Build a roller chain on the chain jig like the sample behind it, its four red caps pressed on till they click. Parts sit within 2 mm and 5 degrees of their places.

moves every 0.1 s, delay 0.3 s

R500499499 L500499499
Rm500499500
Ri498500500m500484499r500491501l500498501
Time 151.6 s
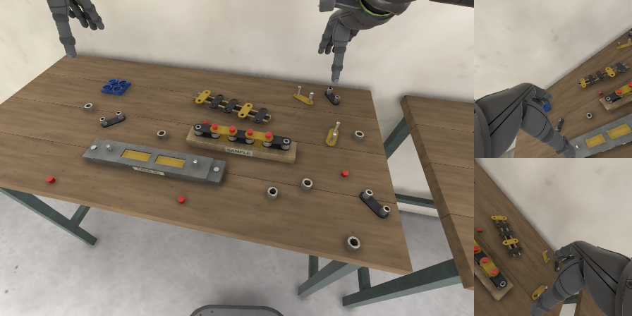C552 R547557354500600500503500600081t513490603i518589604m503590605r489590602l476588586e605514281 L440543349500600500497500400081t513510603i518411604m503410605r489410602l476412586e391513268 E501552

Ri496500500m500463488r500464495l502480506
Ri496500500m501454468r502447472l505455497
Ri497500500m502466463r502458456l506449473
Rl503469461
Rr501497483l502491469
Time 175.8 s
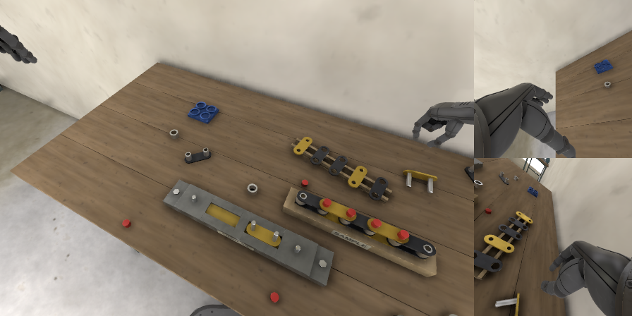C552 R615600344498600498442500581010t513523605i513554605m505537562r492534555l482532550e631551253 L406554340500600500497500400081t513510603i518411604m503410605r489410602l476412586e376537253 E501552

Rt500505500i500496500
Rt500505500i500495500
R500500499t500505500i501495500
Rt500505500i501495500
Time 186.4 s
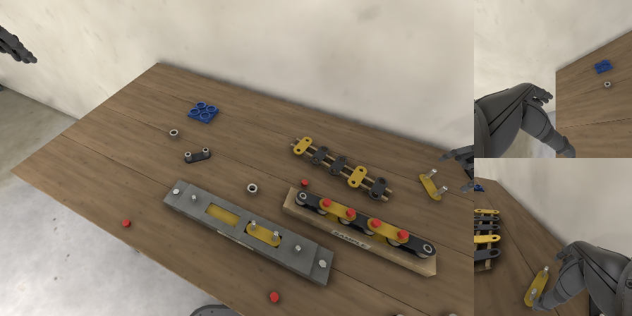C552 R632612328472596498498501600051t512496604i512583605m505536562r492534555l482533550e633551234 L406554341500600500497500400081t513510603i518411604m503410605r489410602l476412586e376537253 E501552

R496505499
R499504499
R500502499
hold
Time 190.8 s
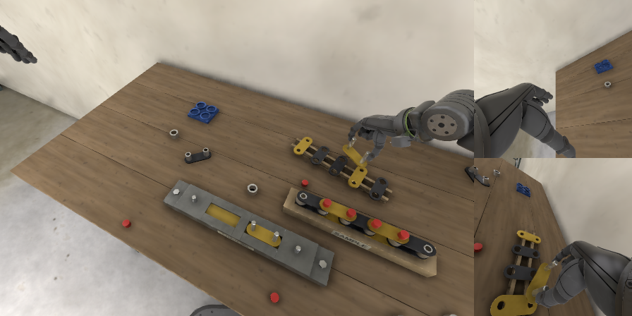C552 R575608345494600497459501591039t512504605i513572605m505538553r492535548l482535543e627554264 L406554340500600500497500400081t513510603i518411604m503410605r489410602l476412586e376537253 E501552

R435499480498483502500
R433500475498483502500
R432499471498482503500
R430500467498481503500e476503533
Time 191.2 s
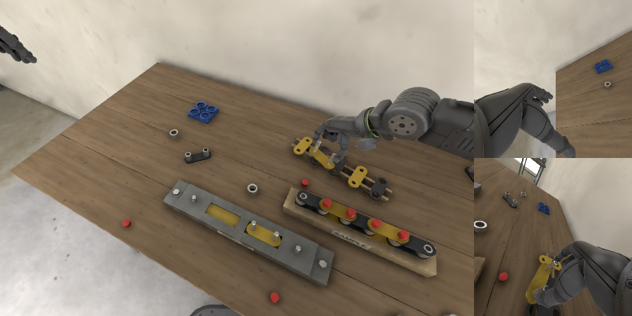C552 R553608341493600495443500582039t512504605i513572605m505538553r491536547l482535543e622555274 L406554340500600500497500400081t513510603i518411604m503410605r489410602l476412586e376537253 E501552

R429500463498481503500
R429501460498481503500
R432502457497481502500
R437504456497483502500
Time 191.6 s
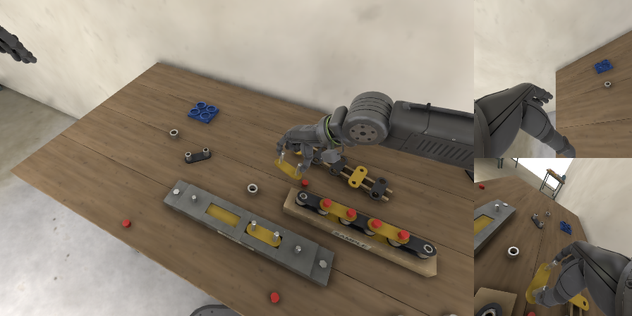C552 R532608333492599491428500570039t512504605i513572605m505538553r491536547l482535543e617556282 L406554340500600500497500400081t513510603i518411604m503410605r489410602l476412586e376537253 E501552

R445506455498487502500
R457506462499492502500t502513500
R469506470500495501500
R482507481e484507509
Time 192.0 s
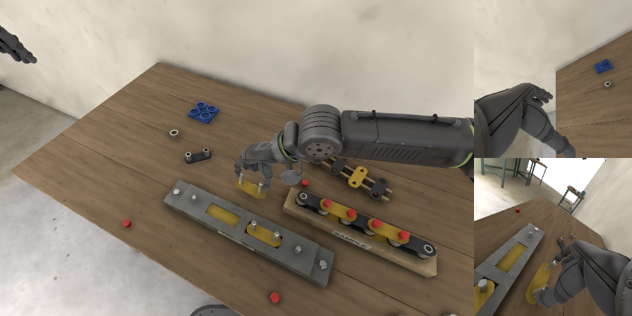C552 R506610317493599486414501550039t512504605i513572605m505538553r491536547l482535543e601560297 L406555340500600500497500400081t513510603i518411604m503410605r489410602l476412586e377537253 E501552

R491507490e491504505
hold
hold
hold
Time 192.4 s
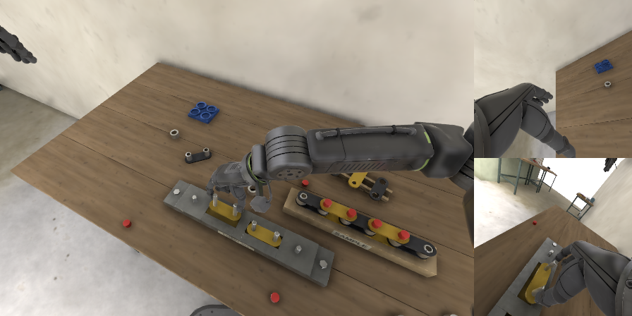C552 R496612307493599485411500545039t514504605i513572605m505538553r491536547l482535543e595563301 L406554340500600500497500400081t513510603i518411604m503410605r489410602l476412586e377537253 E501552

hold
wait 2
R502500499
R503500499
Rt500512499i500488499
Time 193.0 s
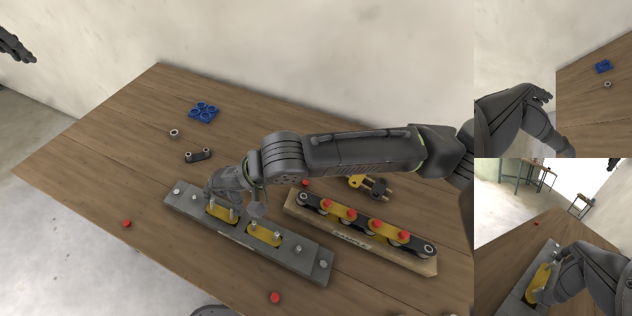C552 R495613307493599485411500545039t514504605i513572605m505538553r491536547l482535543e594563301 L406554340500600500497500400081t513510603i518411604m503410605r489410602l476412586e377537253 E501552

hold
hold
hold
hold
hold
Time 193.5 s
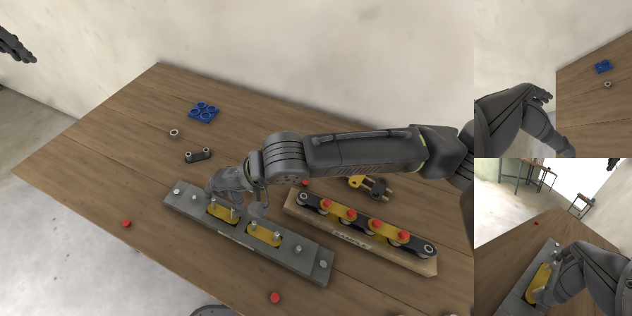C552 R496613307493599485411500545039t513504604i512572605m505538553r491536547l482535543e595563300 L406554340500600500497500400081t513510603i518411604m503410605r489410602l476412586e377537253 E501552

hold
R500500498
R499502498499500501500
R499503498
R500504499
R502502500t499512500
R502501502
R502501501501500499500
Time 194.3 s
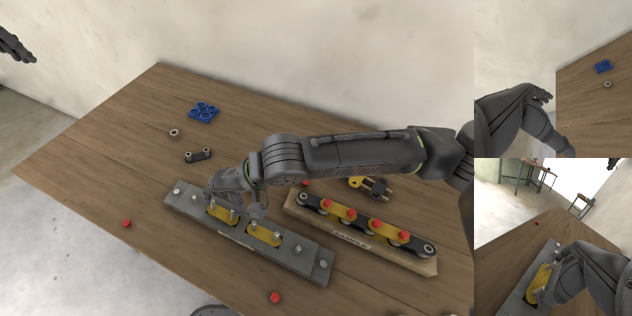C552 R495614307492598484411500545039t513504604i512572605m505538553r491536547l482535543e595564300 L406554340500600500497500400081t513510603i518411604m503410605r489410602l476412586e377537253 E501552

R501501500502500499500
R500501498505500498500
R499501496507500497500
R499501495508500496500
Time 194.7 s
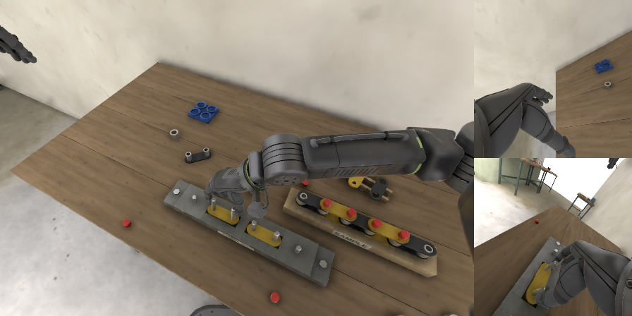C552 R495615307493599485411500545039t512504604i512572605m505538553r491536547l482535543e595564300 L406554340500600500497500400081t513510603i518411604m503410605r489410602l476412586e377537253 E501552

R499501495508500496500
R500500496506500497500
hold
hold
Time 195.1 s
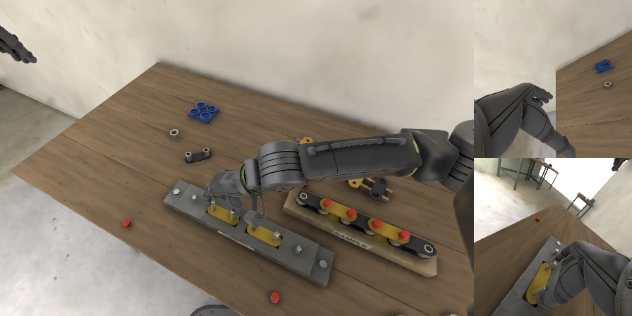C552 R495616307497600493411500545039t512504604i512572605m505538553r491536547l482535543e593565301 L406554340500600500497500400081t513510603i518411604m503410605r489410602l476412586e377537253 E501552

hold
R501500499t501510500i501492500
R500501499t500503500i500497500
Rt500499500i500501500
R501499499t500499500i500501500
